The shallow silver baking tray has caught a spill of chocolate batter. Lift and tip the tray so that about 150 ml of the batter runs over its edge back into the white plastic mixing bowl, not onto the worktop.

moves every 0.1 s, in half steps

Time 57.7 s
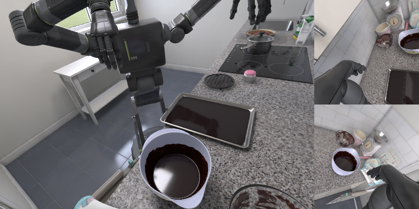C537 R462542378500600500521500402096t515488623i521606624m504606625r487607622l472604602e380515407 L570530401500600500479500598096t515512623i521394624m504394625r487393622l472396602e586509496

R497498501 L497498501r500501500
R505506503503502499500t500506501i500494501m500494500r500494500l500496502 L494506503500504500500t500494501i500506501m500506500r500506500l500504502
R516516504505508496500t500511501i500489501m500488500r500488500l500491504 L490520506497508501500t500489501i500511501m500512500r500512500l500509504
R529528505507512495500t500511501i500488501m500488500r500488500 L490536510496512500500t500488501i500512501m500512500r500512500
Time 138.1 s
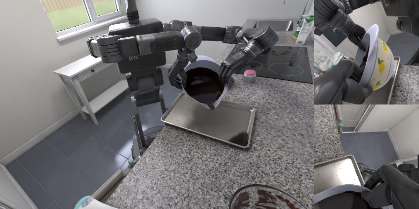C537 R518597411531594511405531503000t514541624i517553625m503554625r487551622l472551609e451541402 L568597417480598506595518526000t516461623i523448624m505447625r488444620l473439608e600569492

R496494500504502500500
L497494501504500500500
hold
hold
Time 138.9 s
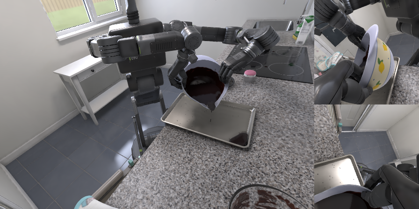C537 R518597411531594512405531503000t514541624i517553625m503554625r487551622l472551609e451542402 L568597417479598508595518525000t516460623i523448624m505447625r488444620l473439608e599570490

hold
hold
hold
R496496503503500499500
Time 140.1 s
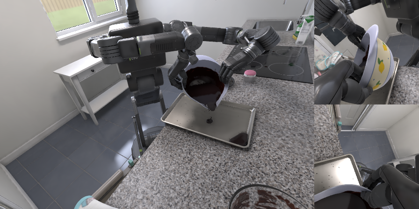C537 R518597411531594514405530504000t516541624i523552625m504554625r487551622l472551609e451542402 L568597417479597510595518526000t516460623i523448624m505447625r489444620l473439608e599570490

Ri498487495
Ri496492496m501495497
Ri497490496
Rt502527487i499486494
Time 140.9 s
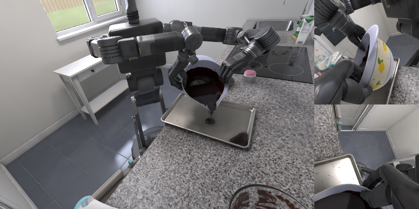C537 R518597411531594514405531504000t516541624i522553625m504554625r487551621l472551609e451542402 L568597417479597510595518526000t516460623i523448624m505447625r489444620l473439608e599570490

hold
Ri498486494m500494498
hold
hold
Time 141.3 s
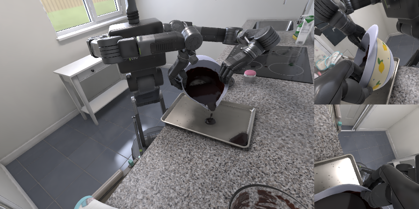C537 R518597411531594514405531504000t516541624i521553625m503554625r487551621l472551609e451542402 L568597417479597510595518526000t516460623i523448624m505447625r489444620l473439608e599570490

hold
hold
hold
hold
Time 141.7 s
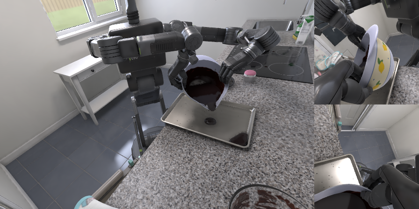C537 R518597411531594514405530504000t516541624i521553625m503554625r487551621l472551609e451542402 L568597417479597510595518526000t516460623i523448624m505447625r489444620l473439608e599570490

hold
Rt501527487m501495497r501496498
hold
hold
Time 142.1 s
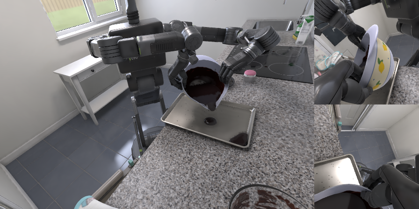C537 R518597411531594514405531504000t515541624i521553625m503554625r487551621l472551609e451542402 L568597417479597510595518526000t516460623i523448624m505447625r489444620l473439608e599570490

hold
hold
hold
hold
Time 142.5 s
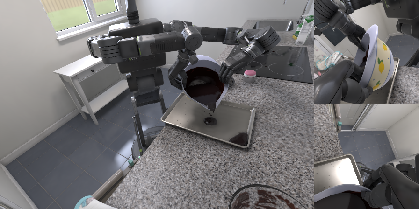C537 R518597411531594514405530504000t515541624i521553625m503554625r487551621l472551609e451542402 L568597417479597510595518526000t516460623i523448624m505447625r489444620l473439608e599570490

hold
hold
hold
hold
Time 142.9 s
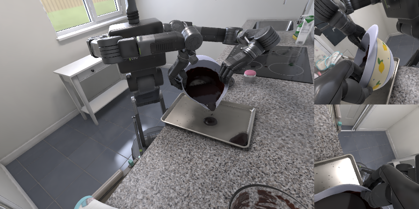C537 R518597411531594514405530504000t515541624i521553625m503554625r487551621l472551609e451542402 L568597417479597510595518526000t516460623i523448624m505447625r489444620l473439608e599570490

hold
hold
hold
hold
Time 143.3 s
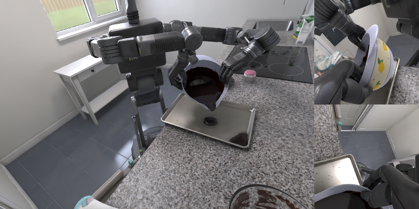C537 R518597411531594514405530504000t515541624i521553625m503554625r487551621l472551609e451542402 L568597417479597510595518526000t516460623i523448624m505447625r489444620l473439608e599570490

Rt500526487i499485493
hold
Ri498487494
Ri496490496
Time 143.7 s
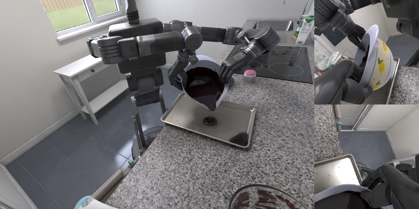C537 R518597411531594514405530504000t516541624i524552625m503554625r487551621l472551609e451542402 L568597417479597510595518526000t516460623i523448624m505447625r489444620l473439608e599570490

hold
R496496503501500498500i497488495
Ri497486494
L496496503502500501500
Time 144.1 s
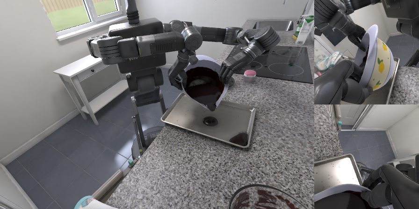C537 R518597411531594515405531504000t515541624i522553625m503554625r487551621l472551609e451542402 L568597417479597510595518526000t516460623i523448624m505447625r488444620l473439608e599570490

Rt501527487i498485493
hold
L497494501
Ri496488495m501494498
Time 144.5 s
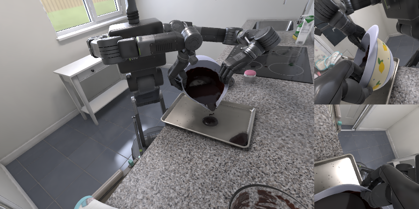C537 R518597411531594515405531504000t516541624i525552625m503554625r487551621l472551609e451542402 L568597417478597511595518526000t516460623i523448624m505447625r489444620l473439608e599570489

hold
R496494503500500500500
Ri496486494
hold
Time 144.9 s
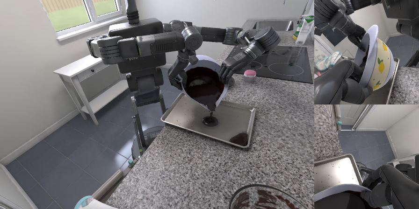C537 R518597411531594515405530504000t515541624i523553626m503554625r487551621l472551609e451542402 L568597417478597511595518526000t516460623i523448624m505447625r489444620l473439608e599570489

hold
Ri497484493m501493497
hold
Ri499482492
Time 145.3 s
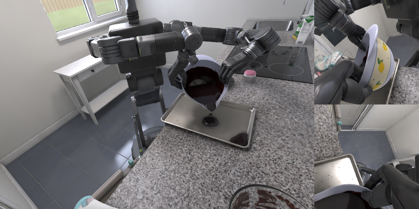C537 R518597411531594515405530504000t514541624i517553625m504554625r487551621l472551609e451542402 L568597417478597511595518526000t516460623i523448624m505447625r488444620l473439608e599570489

Ri502480490
R497496501
Ri501481491
Ri500483492
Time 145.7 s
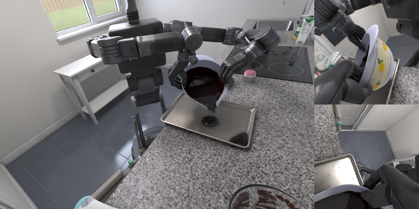C537 R518597411531594515405530504000t514541624i520552625m504554625r487551621l472551609e451542402 L568597417478597511595518526000t516460623i523448624m505447625r489444620l473439608e599570489

hold
Ri501481491
Ri502480490
hold
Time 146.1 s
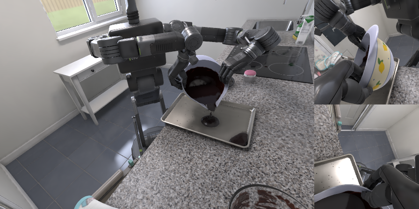C537 R518597411531594515405530504000t514541624i520552625m504554625r487551621l472551609e451542402 L568597417478597511595518526000t516461623i523448624m505447625r489444620l473439608e599570489

Ri499483492
Ri498486494
hold
hold
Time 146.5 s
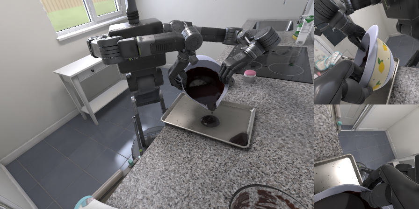C537 R518597411531594515405530504000t515541624i523552625m504554625r487551621l472551609e451542402 L568597417478597511595518526000t516461623i523448624m505447625r489444620l473439608e599570489

hold
hold
hold
Lt505470485
